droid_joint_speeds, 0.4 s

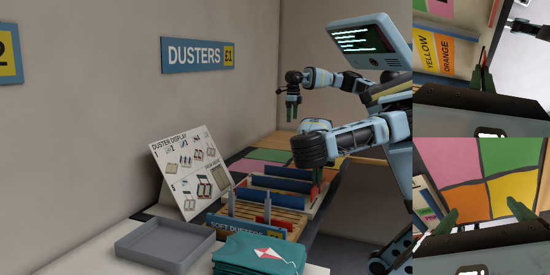R joints 135 47 -100 89 -76 94 -139, 546 -291 252, 0 1 -100, 0 -100 -1, 110. L joints 100 49 -86 141 78 -101 2, 315 203 91, 0 14 -99, -100 0 0, 5. Torso joints 419. Base. Camera 79 1514 551, 46 -86 -21, -88 -47 -1

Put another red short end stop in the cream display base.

[0.00, 0.00, 0.00, 0.00, 0.00, 0.00, 0.00, 0.00, -0.06, 0.00, -0.05, -0.03, -0.11, 0.04, -0.02, 1.00, 0.000, 0.000, 0.000, 0.000]
